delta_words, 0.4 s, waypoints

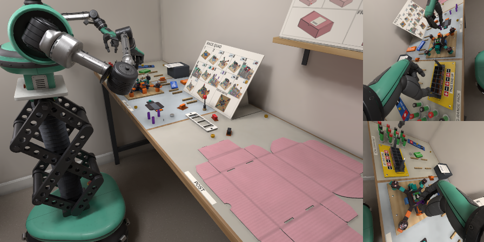R -259 356 1259, -5 100 -1, 28 3 96, 4, tips 15 36 124, 23 56 126, 6 54 126, -10 42 58, -22 41 53. L -434 310 1526, 0 100 0, -92 0 38, 21, tips 15 -22 125, 15 -72 126, 6 -43 74, -10 -40 66, -22 -39 60. Base. Camera 494, 0 47 88, 100 1 0

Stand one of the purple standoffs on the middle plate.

R down 16 away 1 tipaway 0 close 4t500506498i500497499m500497499r500500500l501500500 L near 1 open 1t500500500i500500500m500500500r500500500l500500500 B500500500
